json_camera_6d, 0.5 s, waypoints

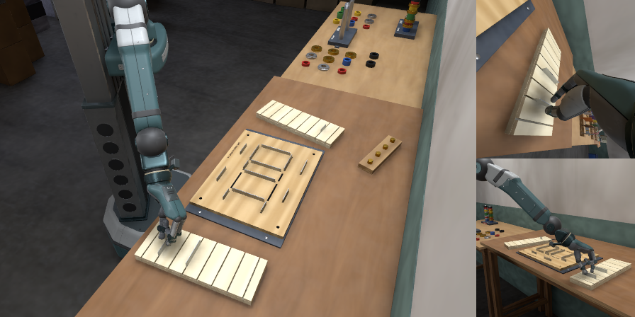R -177 194 868, -28 90 33, 70 43 -57, 4, tips 15 33 125, 15 61 126, 6 43 74. Base. Camera 769, 0 -75 -66
{"arm": {"position": [-0.177, 0.194, 0.868], "rotation": [0.660, -0.070, 0.748, 0.697, 0.431, -0.574], "gripper": 0.004, "thumb": [0.015, 0.033, 0.125], "index": [0.015, 0.061, 0.126], "middle": [0.006, 0.043, 0.074]}, "base": [0.000, 0.000, 0.000]}

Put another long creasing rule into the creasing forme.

{"arm": {"position": [-0.177, 0.200, 0.873], "rotation": [0.659, -0.071, 0.748, 0.698, 0.429, -0.574], "gripper": 0.000, "thumb": [0.016, 0.040, 0.125], "index": [0.016, 0.055, 0.126], "middle": [0.006, 0.043, 0.074]}, "base": [0.000, 0.000, 0.000]}
